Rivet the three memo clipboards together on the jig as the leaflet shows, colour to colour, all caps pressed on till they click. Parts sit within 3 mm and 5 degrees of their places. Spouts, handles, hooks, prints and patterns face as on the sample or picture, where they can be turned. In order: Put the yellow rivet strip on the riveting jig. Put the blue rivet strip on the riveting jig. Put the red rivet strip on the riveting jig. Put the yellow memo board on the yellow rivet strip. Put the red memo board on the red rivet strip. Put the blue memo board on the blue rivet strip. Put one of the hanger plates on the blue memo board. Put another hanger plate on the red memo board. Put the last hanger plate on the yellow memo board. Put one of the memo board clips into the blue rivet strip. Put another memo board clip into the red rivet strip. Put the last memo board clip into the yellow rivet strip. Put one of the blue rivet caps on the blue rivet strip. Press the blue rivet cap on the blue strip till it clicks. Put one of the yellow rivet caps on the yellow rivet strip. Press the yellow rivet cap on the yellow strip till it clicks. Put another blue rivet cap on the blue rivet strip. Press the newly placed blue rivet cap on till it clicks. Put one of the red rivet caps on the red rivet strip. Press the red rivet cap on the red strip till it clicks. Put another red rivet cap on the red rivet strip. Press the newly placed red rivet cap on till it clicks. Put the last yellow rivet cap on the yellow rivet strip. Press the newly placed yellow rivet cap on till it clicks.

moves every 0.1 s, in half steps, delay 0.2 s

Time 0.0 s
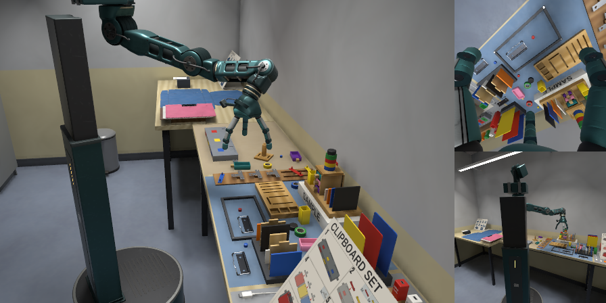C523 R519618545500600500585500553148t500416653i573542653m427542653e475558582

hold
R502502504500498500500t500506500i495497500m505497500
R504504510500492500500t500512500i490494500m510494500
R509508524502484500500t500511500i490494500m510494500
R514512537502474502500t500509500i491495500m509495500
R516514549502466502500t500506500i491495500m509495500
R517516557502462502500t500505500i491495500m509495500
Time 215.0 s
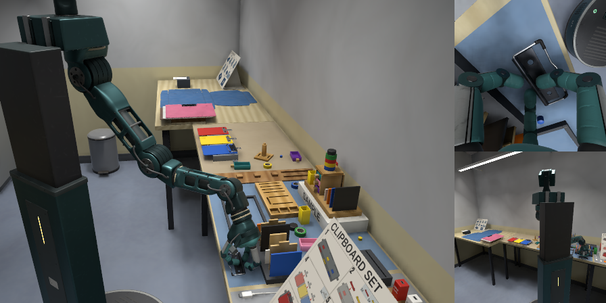C523 R516692476500600500438500578015t500482637i515509636m489506637e446625517

Rt500505500i500500499m501500499
Rt500505500i500500499
Rt500505500
Rt500505500
Rt500505500
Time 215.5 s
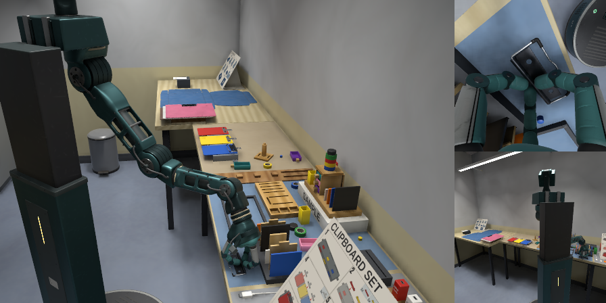C523 R516692476500600500438500578008t500489637i514508637m492505637e446625517

Rt500501499i498499499m502499499
Rt500501497i495497497m504498497
R500500500t500503496i493496495m507496495
R500494500i493496495
R499486502t500504497
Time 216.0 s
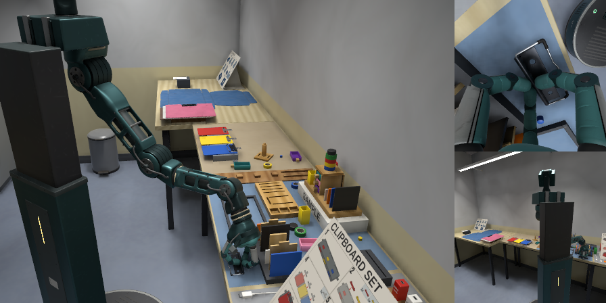C523 R516692476500600500438500578005t500492636i514508636m493504636e446625517

R499474508500504500500t500503498i494497497m505497497
R497464518502510501500m506497496
R496454535503518503500t500504497i493496496
R494450552502526505500
R495452568504532506500
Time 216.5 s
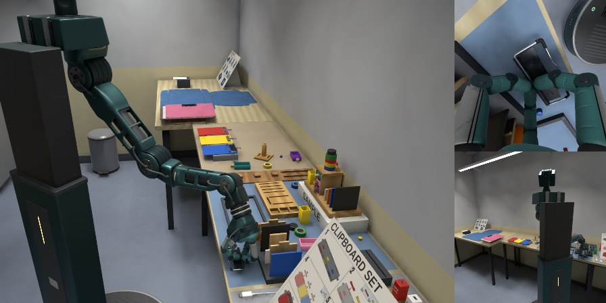C523 R516686478500600501442499581004t500492636i513508636m493504636e445626519

R500454578505536504500
R511458583505538504500
R521464585503538503500
R526472578503536503500
R528478568501532503500
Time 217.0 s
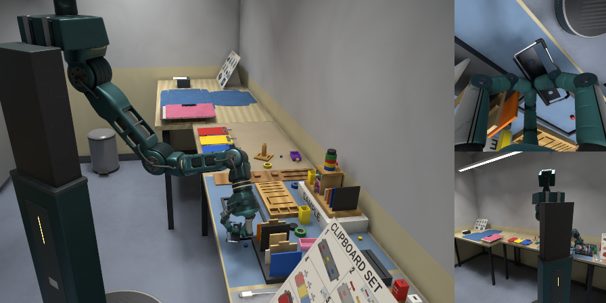C523 R517674499497600505472494596004t500492636i513508636m493504636e450625528

R522484551501522503500
R517490533501514503500
R507494514
R502496505500502500500
hold
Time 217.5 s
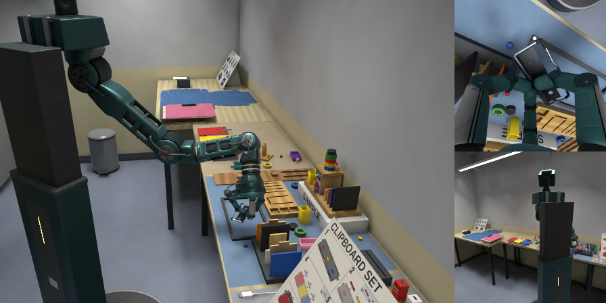C523 R522670511497600506490494599004t500492636i513508636m493504636e457619533

hold
B502500502
B507500507
B515500514
B524500521
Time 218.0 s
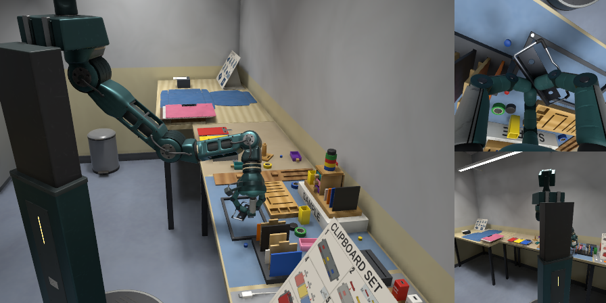C523 R522670512497600506489494599004t500492636i513508636m493504636e457619535

B533501529
R503502508 B541501536
B548502542
B554502546
B559503552
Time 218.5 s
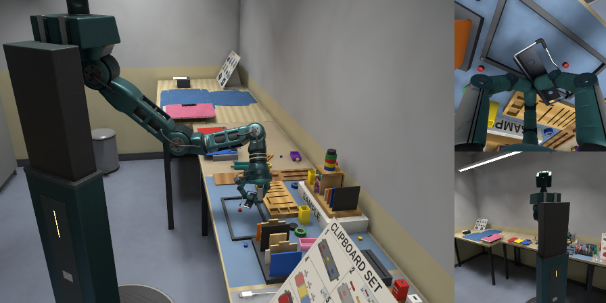C523 R531670539496600506480493598004t500492636i513508636m493504636e465619558

B564503555
B568504560
B571504562
B573504564
R497498503 B574504563
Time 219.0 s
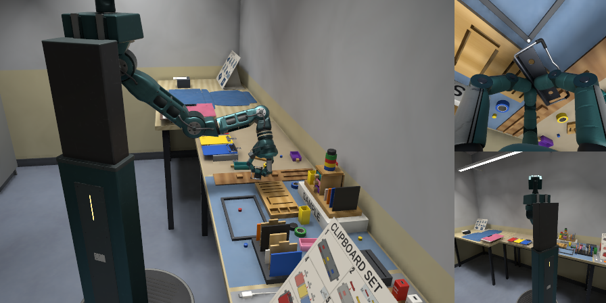C523 R540670597495600505461494592004t500492636i513508636m493504636e471619604

B574505564
B572505564
B570504561
B568504557
B564504555
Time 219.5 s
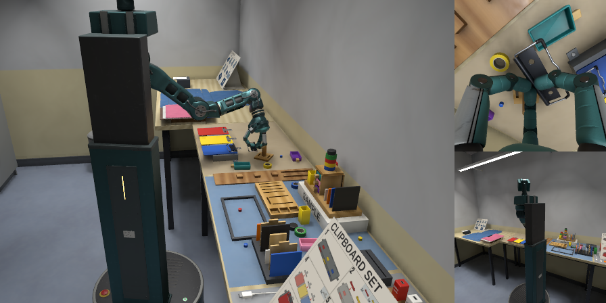C523 R535670666494600503441494580004t500492636i513508636m493504636e467619657

B559503551
B553503545
R500498496 B546502539
B539502533
B532502526
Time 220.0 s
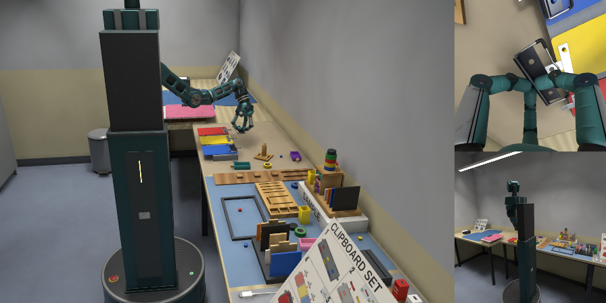C523 R518670724494600502426494567004t500492636i513508636m493504636e456619696

B524501520
R500498496 B515501511
R502498495 B506501505
hold
R502498495
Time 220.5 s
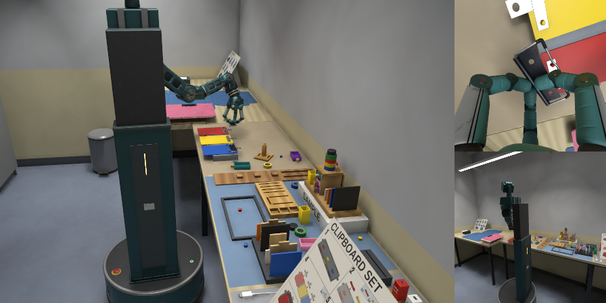C523 R511670741494600501422494562004t500492636i513508636m493504636e450619710

hold
hold
hold
hold
hold
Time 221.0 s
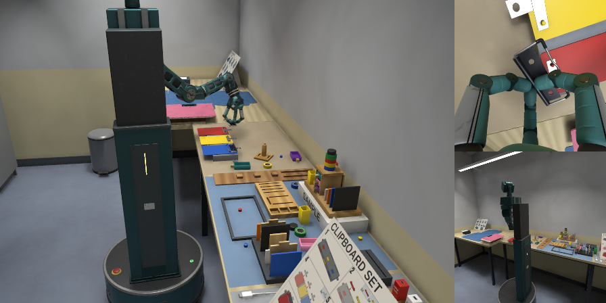C523 R511670741493600502422494562004t500492636i513508636m493504636e450619709

hold
R492504507499506498500 B500500500
R483512517499512496500
R472522528497518493500
R466526534496524491500
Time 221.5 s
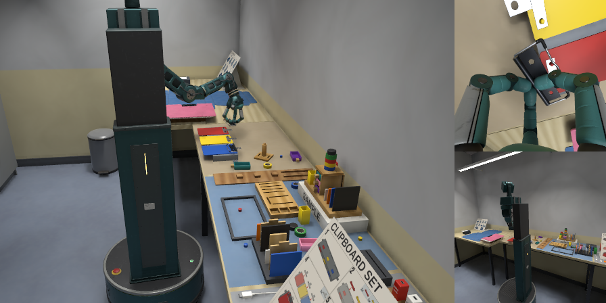C523 R510670742494600502423494564004t500492636i513508636m493504636e449619710

R469522531497522493500
R479514523498516494500
R489508511499508496500
hold
hold
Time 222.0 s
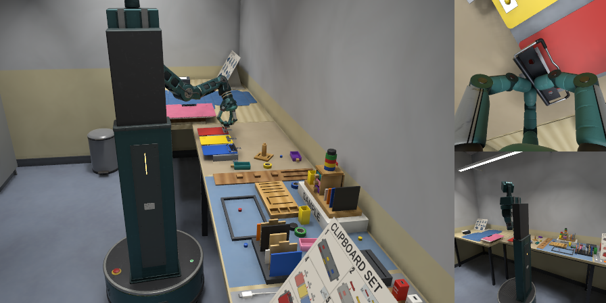C523 R503676749501600500435501576004t500492636i513508636m493504636e445619715

hold
R500506500501502502500
R500514500499504503500
R500518500
R498516501498504501500
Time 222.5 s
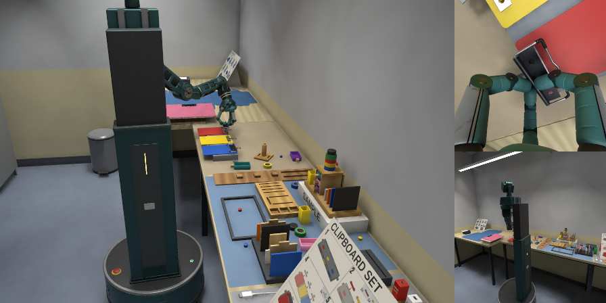C523 R503677749500600499436501577004t500492636i513508636m493504636e446618715

R498514501
R500510500
R499508498
R499508498
R500510500
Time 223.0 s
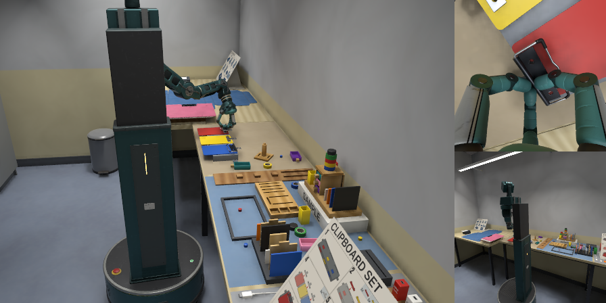C523 R503681749500600499437501578004t500492636i513508636m493504636e446617716

R500508500
R500506500
R500504500
R500502500
hold
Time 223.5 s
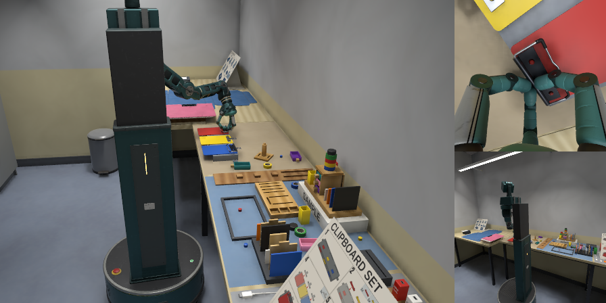C523 R503683749500600499437501578004t500492636i513508636m493504636e446617716

hold
Rt500502497i494497496m505497496
Rt500496499i498499498m498501498
Rt500489501i503502500m491505500
Rt500487502i505503501m489506501
Rt500491501i505503501m490506501
Rm495503501
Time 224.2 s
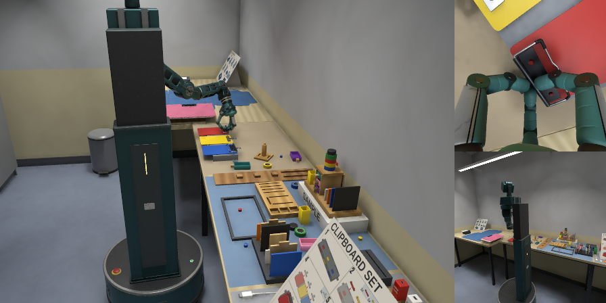C523 R503683749500600499437501578017t500483637i516509636m486508636e446617716

R500498500
R500488500
R498480501
R498476501
R499476498
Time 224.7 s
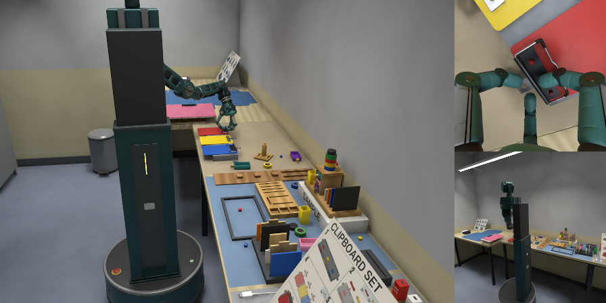C523 R503681749500600499437501578026t500479636i519511636m481511636e446617716

R499484498
hold
hold
R501500502
hold
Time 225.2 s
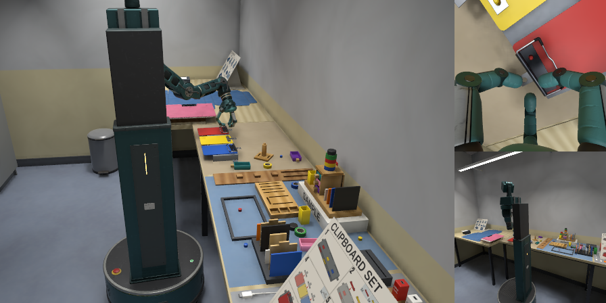C523 R503678748500600499437501578026t500479636i519511636m481511636e446618716

hold
R507492491501498502500t500503500i498499500m502499500
R517484478501494502500t500505500i496498500m504498500
R531474464503490503500t500505500i496498500m504498500
R538468455503488503500t500504500i496498500m504498500
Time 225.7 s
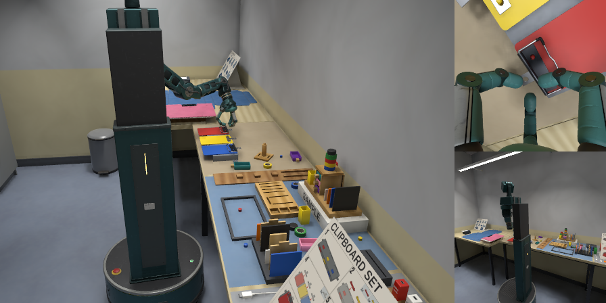C523 R505676747499600499436500577022t500481636i517510636m483510636e447618715

R534468459503490503500t500504500i496498500m504497500
R523478472501494502500t500504500i496498500m504497500
R512490487501496502500t500504500i496497500m504497500
Rt500504500i496497500m504497500
R500500500t500504500i496497500m504497500
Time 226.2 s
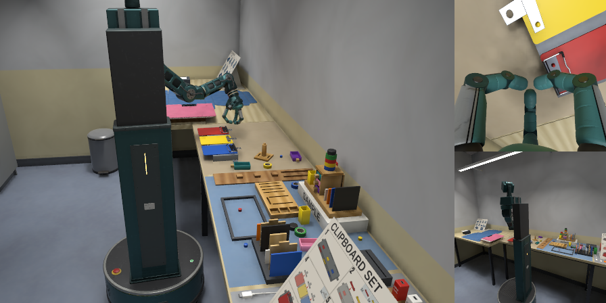C523 R512670739497600501430497572009t500488636i511507637m489506637e450619710

Rt500504500i496497500m505497500
Rt500505500i495497500m505497500
Rt500501499i498499498m502499498 B495500500
Rt500503498i496498497m504498497 B485500501
Rt500504497i495497496m505497496 B474500503
